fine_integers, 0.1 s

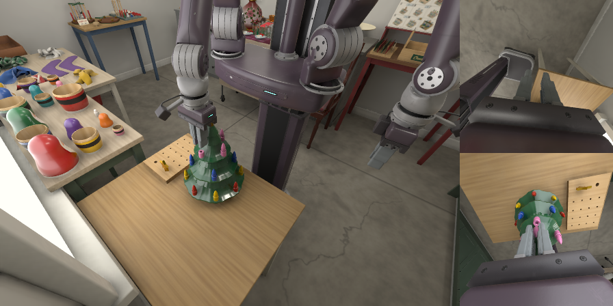R 409 11 1036, 0 0 -100, 3 -100 0, 12. L 171 417 1051, 0 -1 -100, 99 11 0, 22. Base. Camera 695 363 1429, -55 -46 -70, -65 76 1
40861,1122,103626,-31391,-410,-36,1191,17116,41656,105054,20953,23337,-174,2183,0,0,0

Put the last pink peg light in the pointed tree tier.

40833,1055,103253,-31394,-408,-37,884,17107,41668,105051,20953,23336,-171,2183,14,0,-1
